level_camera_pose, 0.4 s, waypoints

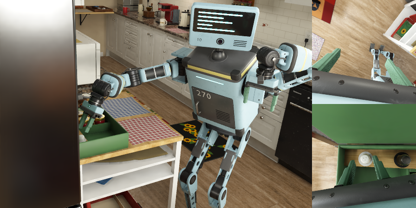R -297 735 1408, -36 87 -35, -70 0 72, 42. L 470 523 1307, 0 100 0, -77 0 64, 110. Base. Camera 848, 2 39 92, 100 -6 0
R426684602464587465430500572042 L618631577500600500423500564110 B500500500

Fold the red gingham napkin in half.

R438677613470591471432501573042
